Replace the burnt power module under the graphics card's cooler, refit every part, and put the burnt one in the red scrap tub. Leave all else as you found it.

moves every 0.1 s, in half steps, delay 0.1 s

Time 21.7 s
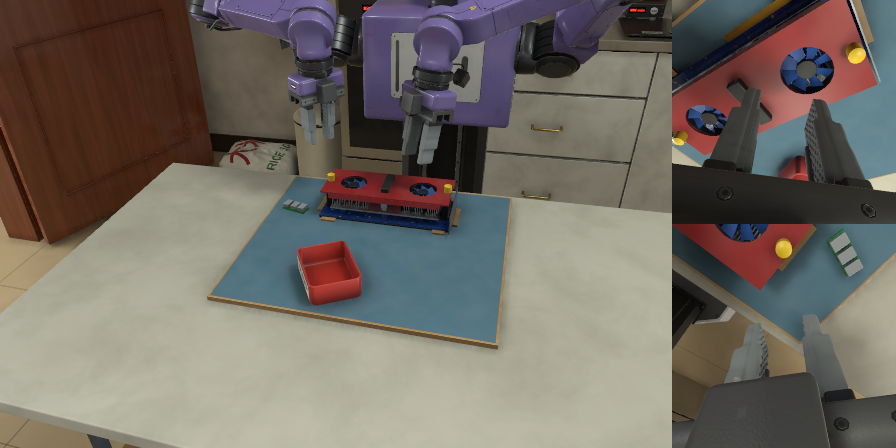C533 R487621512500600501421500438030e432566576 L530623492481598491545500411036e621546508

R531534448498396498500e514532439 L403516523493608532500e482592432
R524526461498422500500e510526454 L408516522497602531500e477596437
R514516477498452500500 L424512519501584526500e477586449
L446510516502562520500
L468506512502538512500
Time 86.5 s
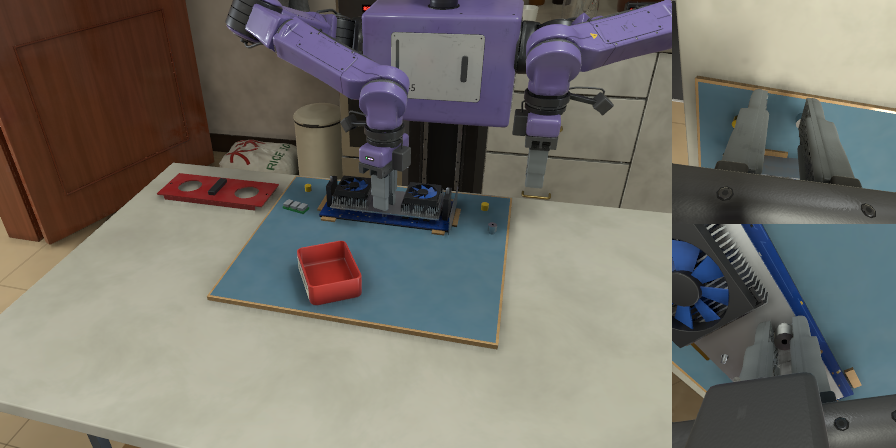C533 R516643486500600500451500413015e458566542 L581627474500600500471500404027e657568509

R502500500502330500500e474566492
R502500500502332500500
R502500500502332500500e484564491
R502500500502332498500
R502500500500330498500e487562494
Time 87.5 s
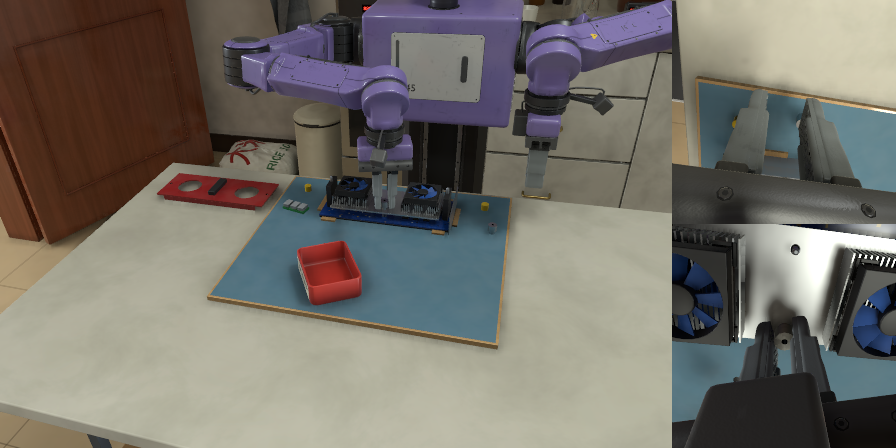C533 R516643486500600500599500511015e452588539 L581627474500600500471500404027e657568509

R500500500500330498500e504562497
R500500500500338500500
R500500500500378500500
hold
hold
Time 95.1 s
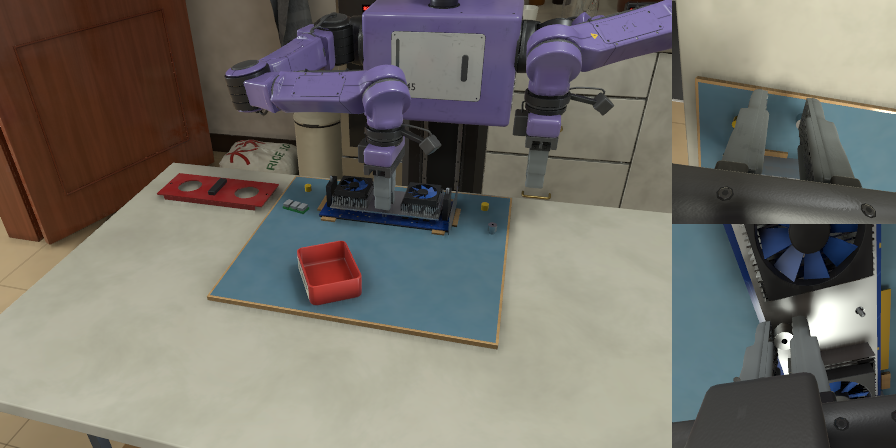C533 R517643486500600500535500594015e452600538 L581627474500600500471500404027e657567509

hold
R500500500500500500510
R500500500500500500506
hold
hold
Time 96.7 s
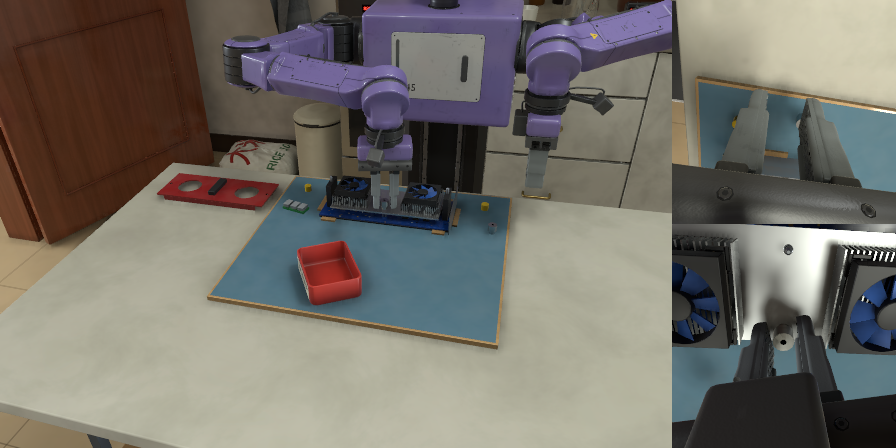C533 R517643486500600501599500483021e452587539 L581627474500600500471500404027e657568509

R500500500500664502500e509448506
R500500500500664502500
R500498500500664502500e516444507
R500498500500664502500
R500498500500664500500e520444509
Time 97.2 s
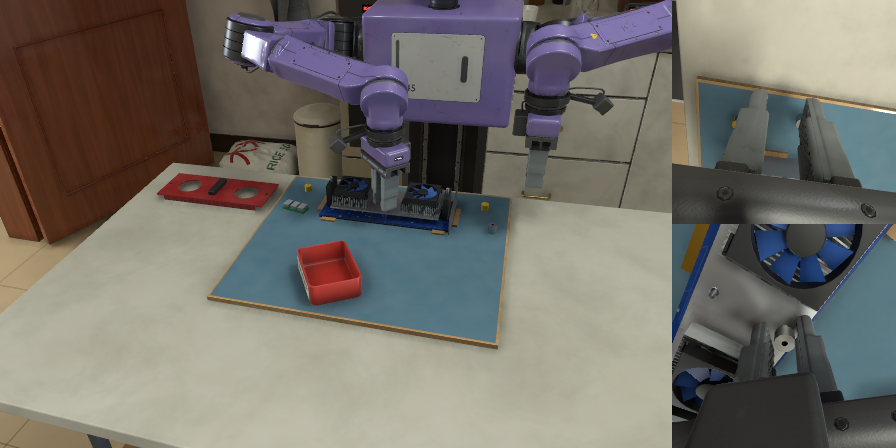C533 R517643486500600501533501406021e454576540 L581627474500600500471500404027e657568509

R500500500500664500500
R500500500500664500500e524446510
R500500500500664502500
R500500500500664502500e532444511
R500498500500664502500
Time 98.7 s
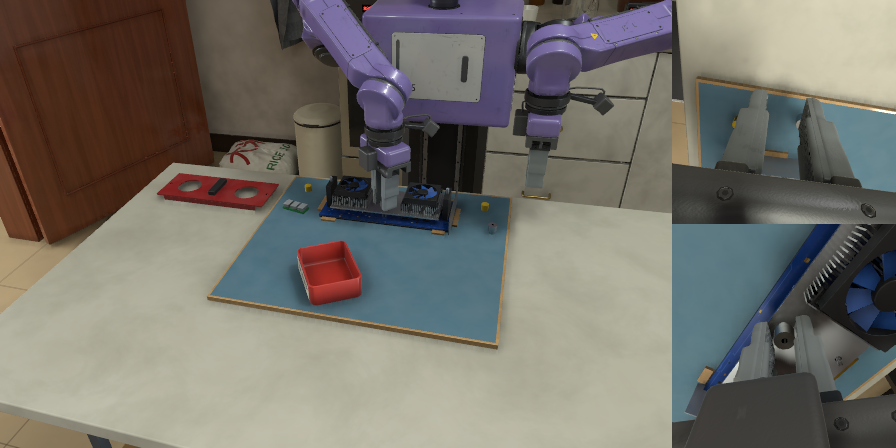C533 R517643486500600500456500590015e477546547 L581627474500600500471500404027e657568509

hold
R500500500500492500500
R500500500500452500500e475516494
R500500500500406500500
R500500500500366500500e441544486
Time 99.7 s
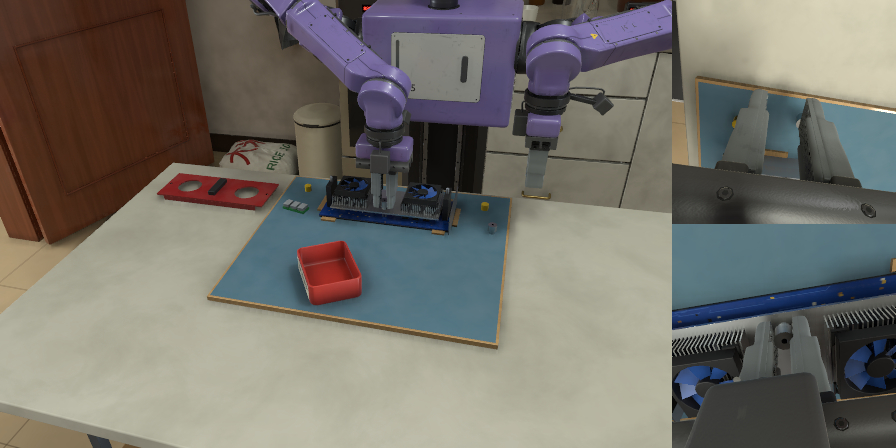C533 R516643486500600500402500518015e466555544 L581627474500600500471500404027e657568509

R502500500500336500500e455566486
R502500500500336500500
R502500500500336500500
R502500500502336498500e470562489
R502500500502336498500
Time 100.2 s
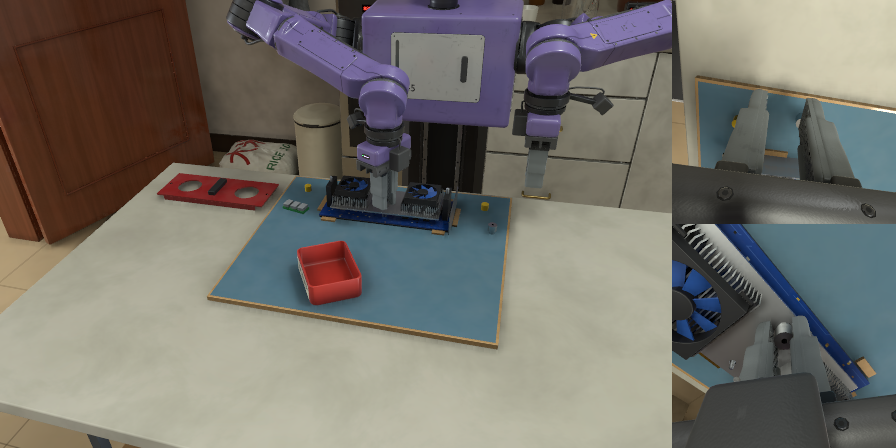C533 R516643486500600500437500423015e458566542 L581627474500600500471500404027e657568509

R502500500502336498500e476566490
R502500500500336498500
R502500500500336498500e484562491
R502500502500336498500
R502500502500336498500e488562492
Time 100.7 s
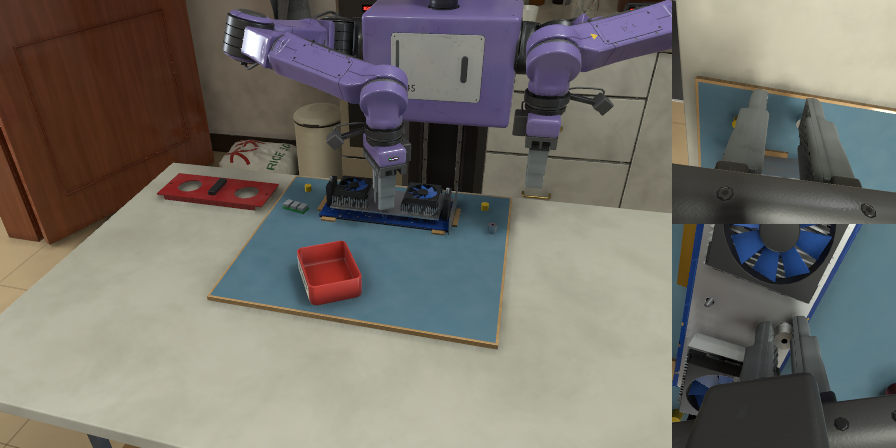C533 R516643486500600500537500407015e454577540 L581627474500600500471500404027e657568509

R502500502500336498500
R502500502502336500500e495560493
R502500502502336500500
R502500502502336500500e499558494
R502500502500334498500
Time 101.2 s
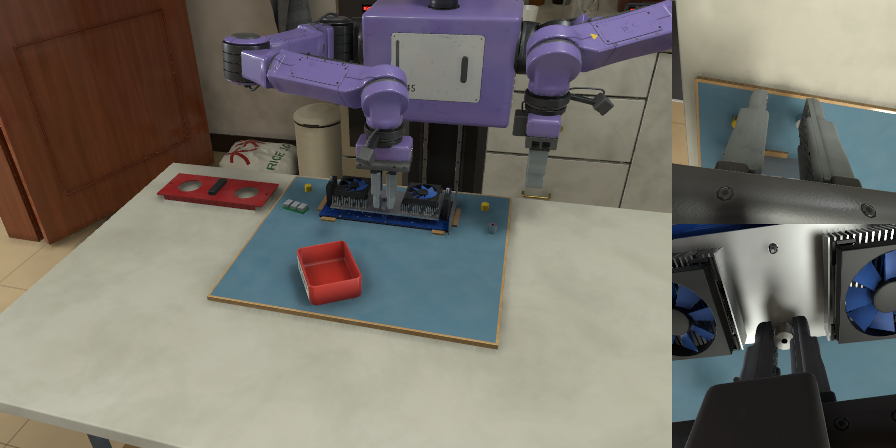C533 R516643486500600500599500487015e452588539 L581627474500600500471500404027e657568509

R502500502500334498500e502560498
R500500502500334498500
R500500502502344500500e506556497
R500500502502384500500
R500500502500430500500
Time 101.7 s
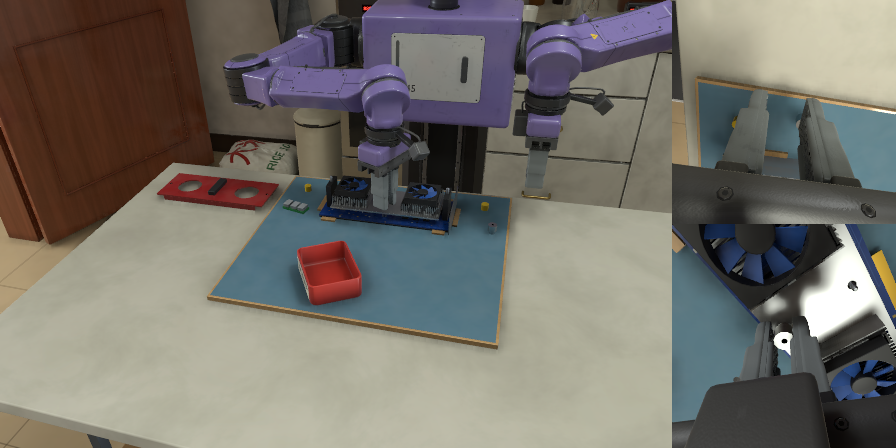C533 R517643486500600500559500581015e452598538 L581627474500600500471500404027e657568509

hold
hold
hold
hold
R500500500500500500510
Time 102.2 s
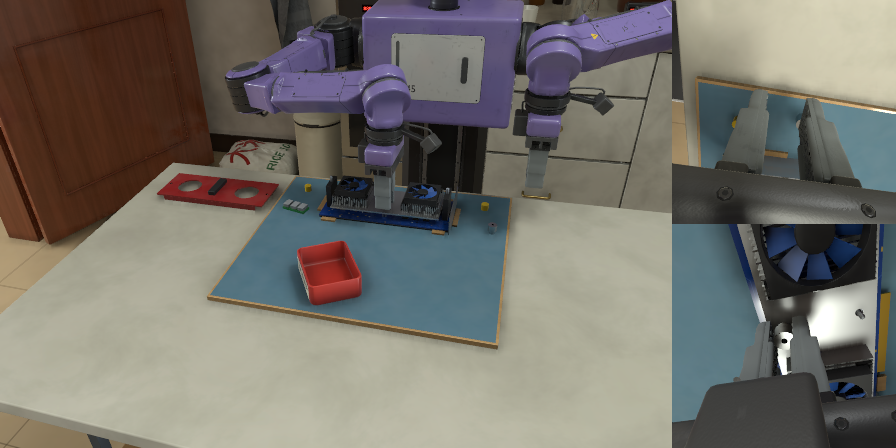C533 R517643486500600500532500595015e452601538 L581627474500600500471500404027e657568509

R500500500500500500506
hold
hold
R500500500500508500500
R500500500500548500500
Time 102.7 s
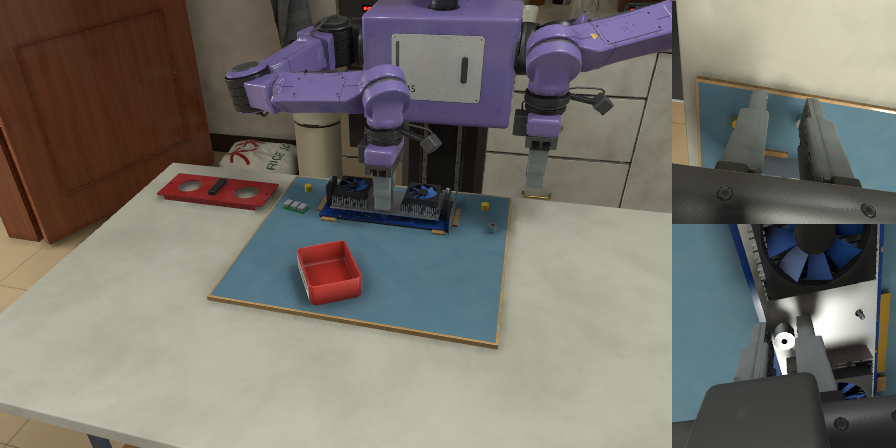C533 R517643486500600500532500595021e452601538 L581627474500600500471500404027e657568509

R500500500500594500500e494472503
R500498500500632500500
R500498500500652500500
R500500500500660500500e498446502
R498500500500664500500
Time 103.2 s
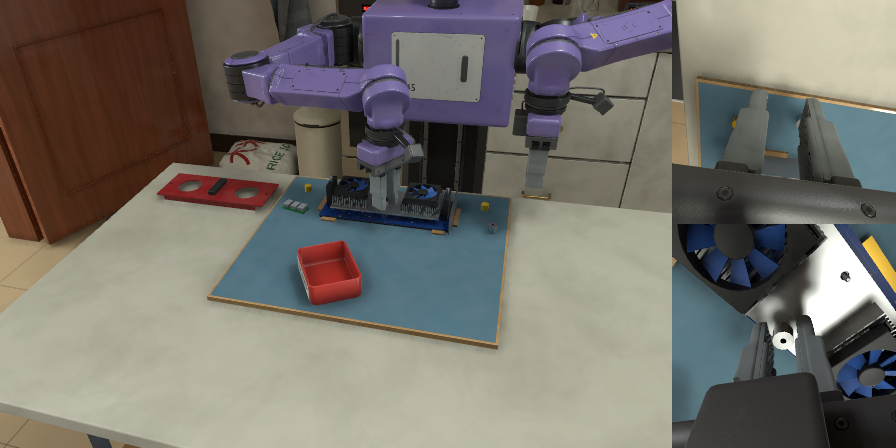C533 R517643486500600500583500556021e452596538 L581627474500600500471500404027e657568509

R498500500500664500500e499448506
R498498500500664500500
R500498500500664500500e505448505
R500498500500664500500
R500500500500664500500e511448504
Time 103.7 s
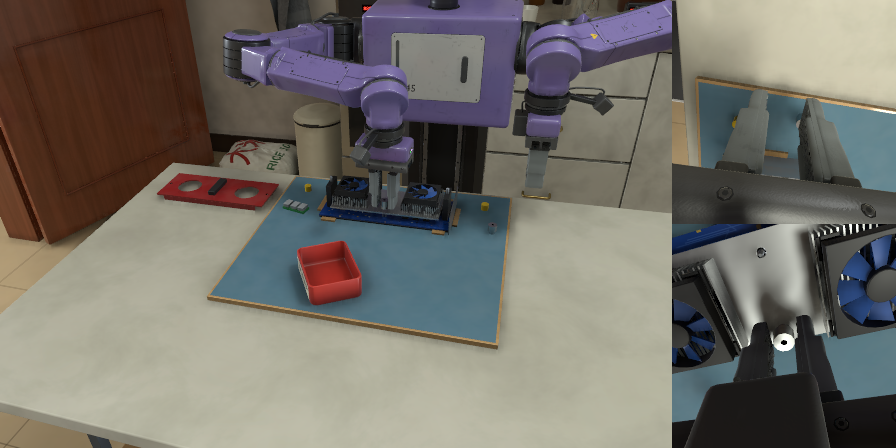C533 R517643486500600500589500454021e452585539 L581627474500600500471500404027e657568509

R500500500500664502500
R500500502500664502500e515446505
R500498500500664502500
R500498500500664500500e518446509
R500498500500664500500
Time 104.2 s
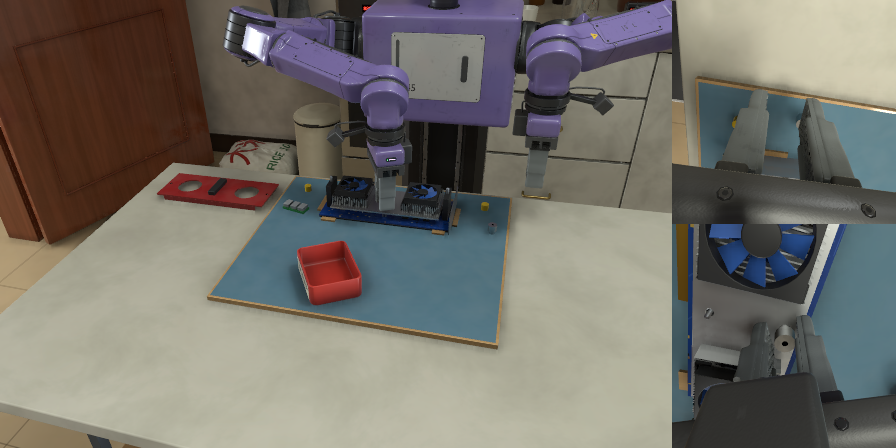C533 R517643486500600500503500400021e454575540 L581627474500600500471500404027e657568509

R498500500500664500500e524444510
R498500500500664500500
R498500500500664500500e532444511
R500500500500662502500
R500498500500662502500e543444513
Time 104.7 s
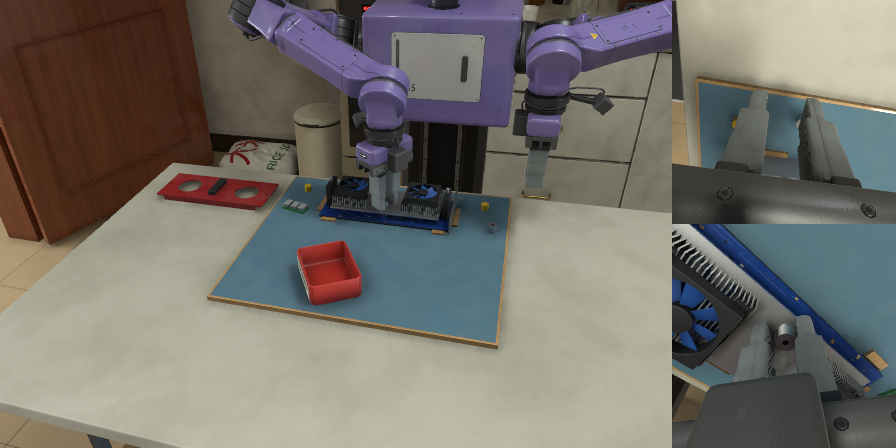C533 R517643486500600500414500448021e459563542 L581627474500600500471500404027e657568509

R500498500500664502500
R500498500500664500500e549444514
R498500500500664500500
R500500500498664500500e558448516
R498500500500656502500
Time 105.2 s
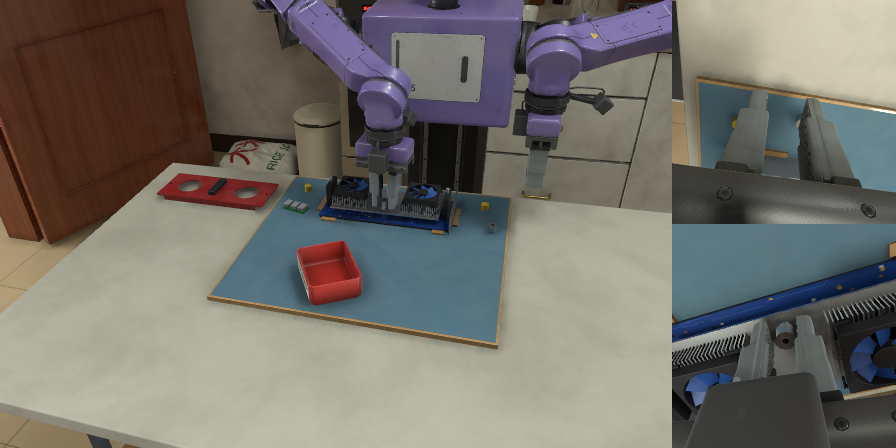C533 R517643486500600501413500549021e468553544 L581627474500600500471500404027e657568509

R500498500500616500500
R500498500500570500479
hold
hold
hold
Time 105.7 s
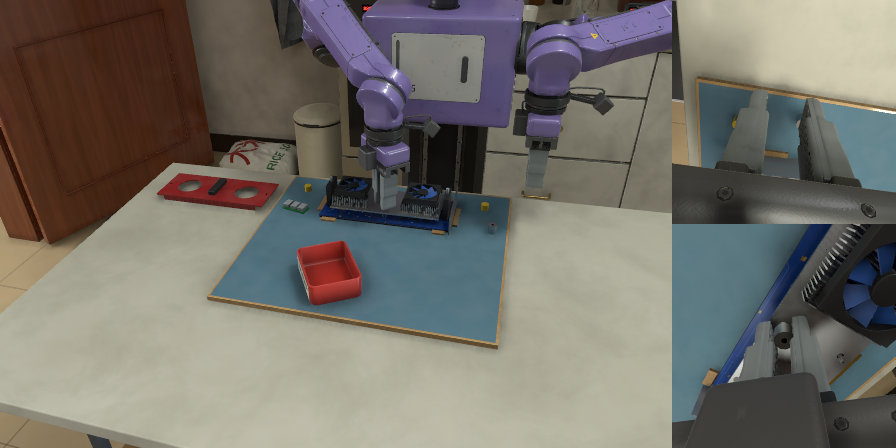C533 R517643486500600501458500591015e477546547 L581627474500600500471500404027e657568509

R498500500500492500500
R498500500500454500500e477514494
R500500500500408500500
R500500500500370500500e443542486
R500500500500350498500
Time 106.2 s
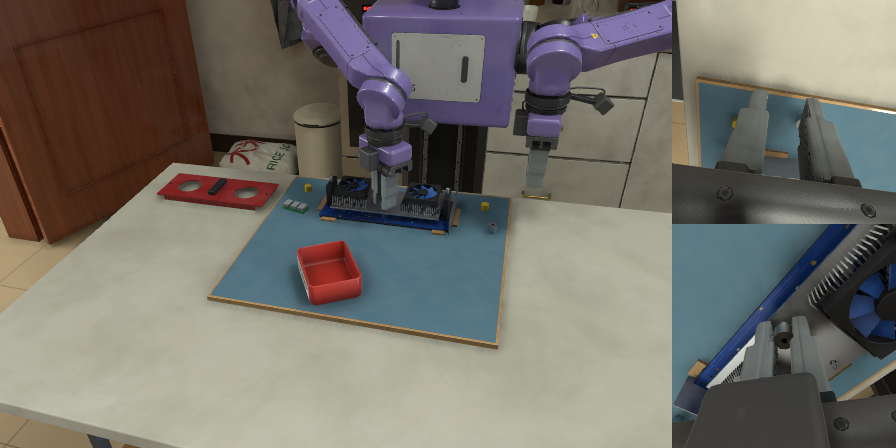C533 R517643486500600501437500578015e475547546 L581627474500600500471500404027e657568509

R500500500500344498500e438558484
R500500498500342498500
R500500498500342498500e447562485
R500500498500340498500
R502500498500340498500e457562487
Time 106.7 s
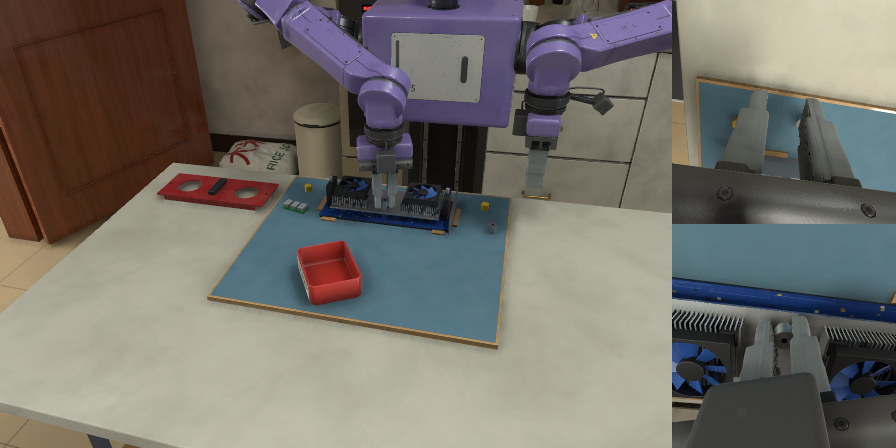C533 R516643486500600500401500488015e464557544 L581627474500600500471500404027e657568509

R502500498500340498500
R502500500500340498500e465564488
R502500500500340498500
R502500500500340498500e474562488
R504500499500340498500
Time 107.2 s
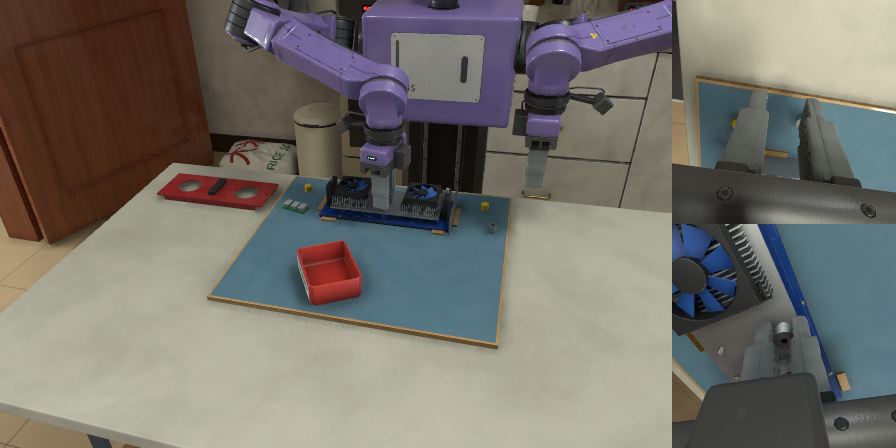C533 R516643486500600500460500408015e457568541 L581627474500600500471500404027e657568509

R504500499500340498500e480560491
R504500501500340498500
R504500501502340498500e484560493
R504500501502340500500
R502500502502340500500e489560494
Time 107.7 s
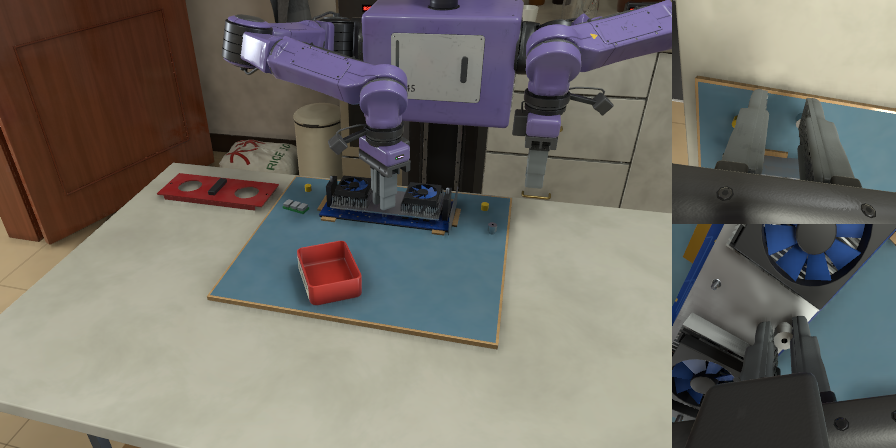C533 R516643486500600500559500419015e453578540 L581627474500600500471500404027e657568509

R502500502500340500500
R502500502502340498500e493560495
R502498502502340498500
R502496502502340500500e501556494
R500494502500348500500
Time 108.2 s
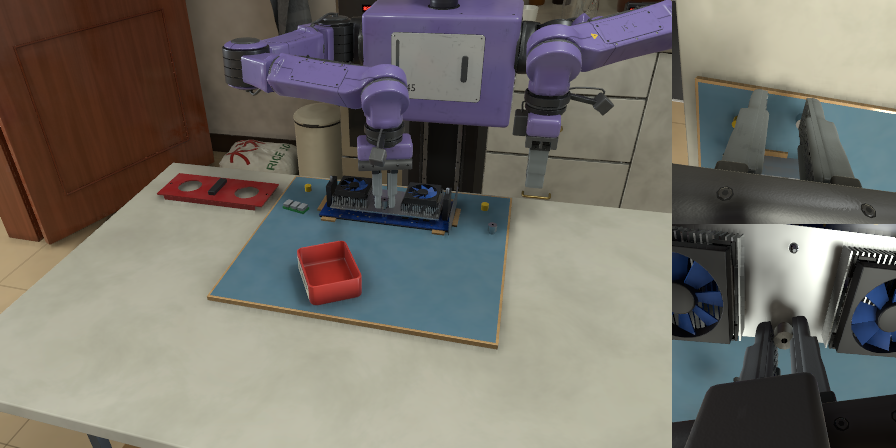C533 R516642486500600500600500509015e452589539 L581627474500600500471500404027e657568509

R500494502500386500500
hold
R500496500500470500500
hold
hold
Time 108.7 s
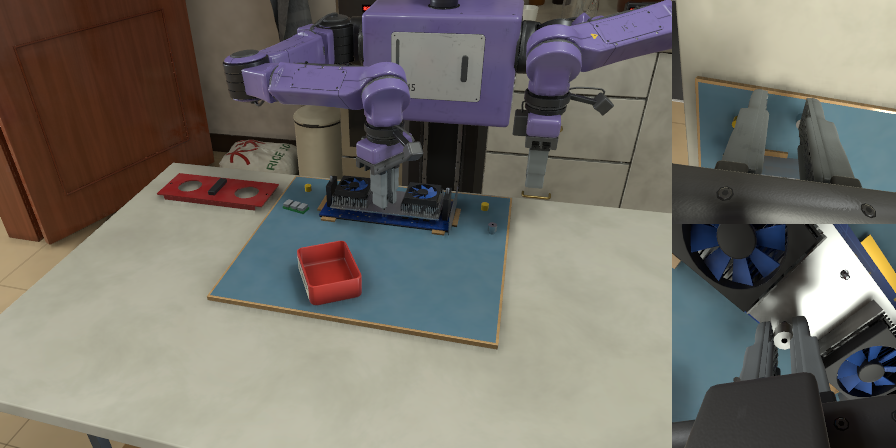C533 R516642486500600500577500564015e452595538 L581627474500600500471500404027e657568509

hold
R500484500 L483500505
R500468500500502500500 L462502513500500500540
R494448501500510500500e498470502 L421502524500500500540e440476470
R484438501500520500500 L387504536500500500540e411470459
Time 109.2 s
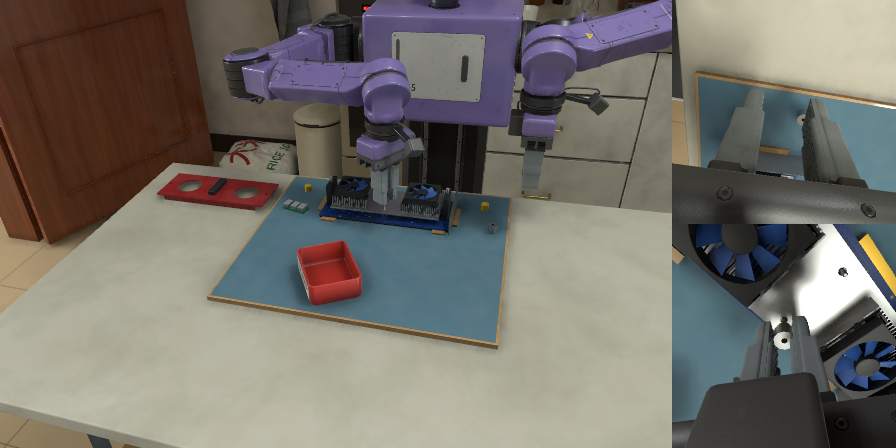C533 R517639486500600500577500564015e452594538 L578627475500600500471500404048e656567508

R467440500500544500500 L355506544500500500531e382462454
R449450499500566500500 L340508551e364462455
R433466500500592500500 L332510552e351466461
R421482500500610500500 L331510554e346474470
R415498501500620500500 L337514553e348486478
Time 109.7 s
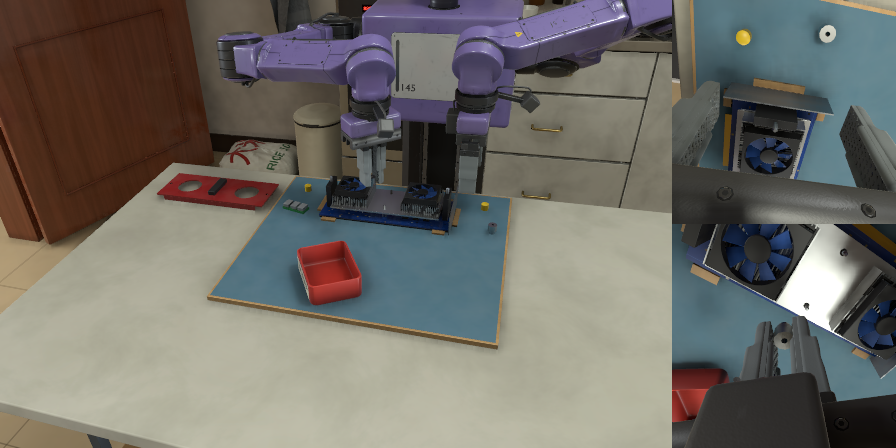C533 R509630486500600500594500533015e449586541 L552628482501600500471500404094e635560501

R411510500500624500500 L346518550e356496487
R409518500500626500500 L365528542
R409522500500626502500 L385538537
R411526500500628502500e467486544 L413542527
R411526500500628502500e469490544 L438542519
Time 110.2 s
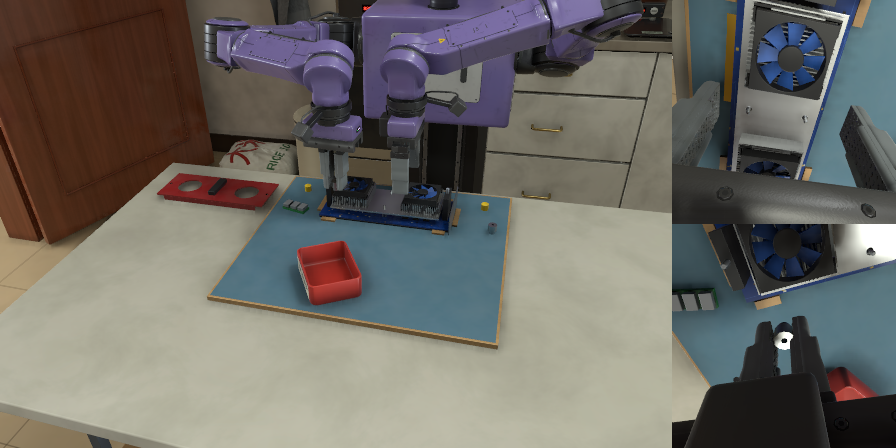C533 R492632485500600500589500455015e441581550 L525633491501600500471500404094e608559498

R411528500500628500500e471494542 L463530511
R410528498500626500500e474494539
R410528498500626502500e478496536
R413530499500622502500
R421534500500612502500
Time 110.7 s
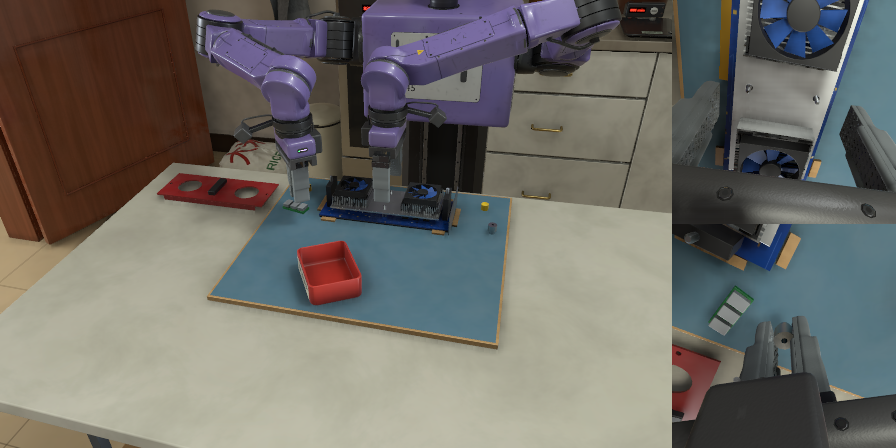C533 R475637485500600501527500404015e436579558 L519637493500600500471500404094e600561498

R433538500500596502500
R449544501500570500500
R467546500500546500500
R482542501498526500500
R492536499
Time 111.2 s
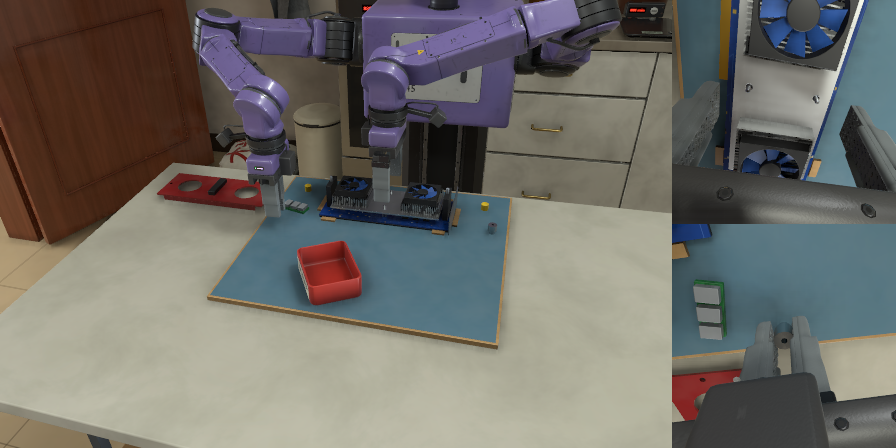C533 R464645485500600501474501403015e434580562 L519637493500600500471500404094e600561498

R498524500
hold
hold
hold
R500500500500500500512 L500514500
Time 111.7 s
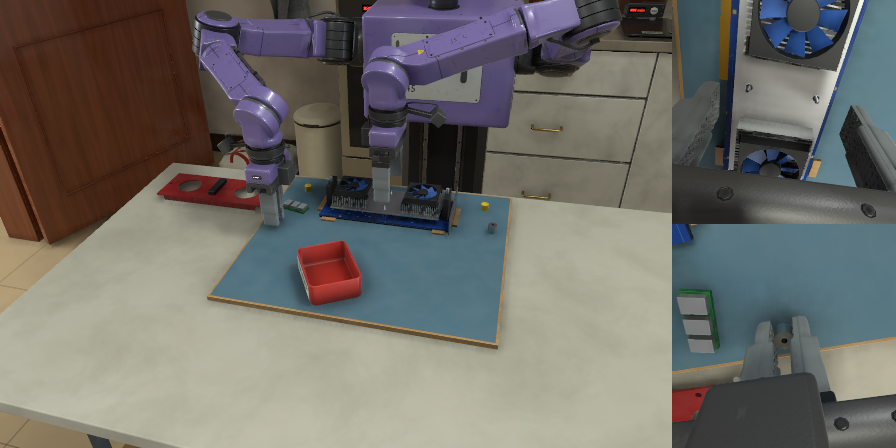C533 R464649485500600500470500405015e433581562 L519637493500600500471500404094e600561498

L502528502
L502544502
L502554502
L500550500e494526487
R500496500e498506500 L500542500
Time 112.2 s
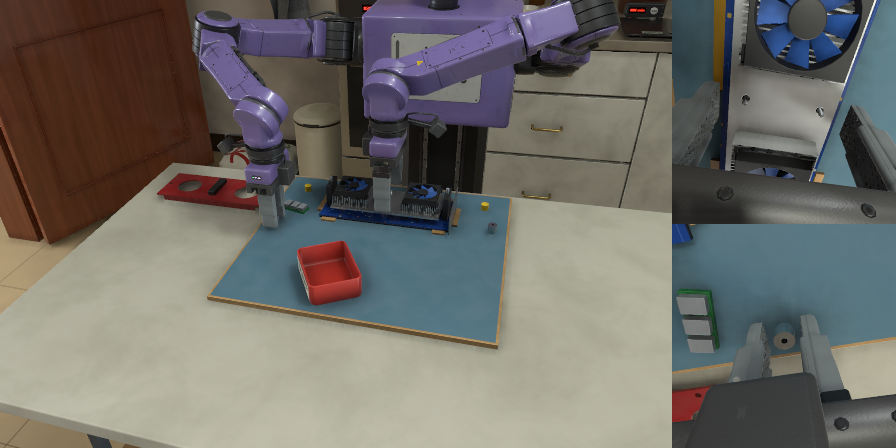C533 R464649485500600500470500405027e433581562 L519644493500600500471500404094e599563497

R500482500
R500466502 L500514500500500500460
R499448508 L500504500500502500460
R496438523 L500500502500502500460
R487432551 L500500502500500500490
